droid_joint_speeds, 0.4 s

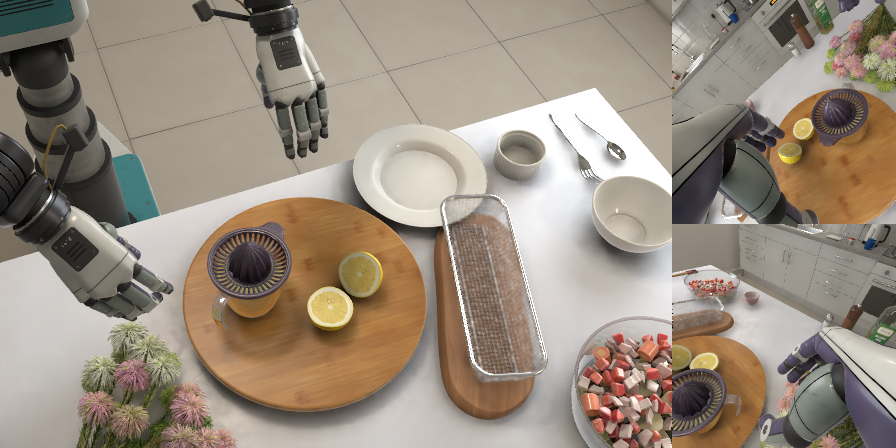R joints 86 13 -57 65 71 -71 37, 684 63 267, -18 42 -89, 95 29 -6, 49, tips 15 16 122, 21 79 123, 4 79 123, -12 80 120, -28 82 106. L joints -20 117 30 119 83 -54 51, 513 303 267, -1 1 -100, -100 0 1, 86, tips 15 3 122, 21 -98 121, 4 -99 123, -12 -100 120, -28 -98 100. Torso joints 331. Camera 1214 48 1056, -53 26 -81, 39 92 5

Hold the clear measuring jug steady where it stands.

[-0.24, -0.27, 0.35, -0.78, 0.57, 0.23, -0.99, 0.51, 0.000, 0.002, 0.000, 0.000, -0.004, 0.000, 0.000, 0.000, 0.000, 0.000, 0.000, 0.000, 0.000, -0.007, 0.000, -0.55, 0.68, 0.26, -0.48, 0.11, 0.31, 0.25, 0.06, 0.000, 0.000, 0.000, 0.000, 0.000, 0.000, 0.000, 0.000, 0.000, 0.000, 0.000, 0.000, 0.000, 0.000, 0.000, 0.000]
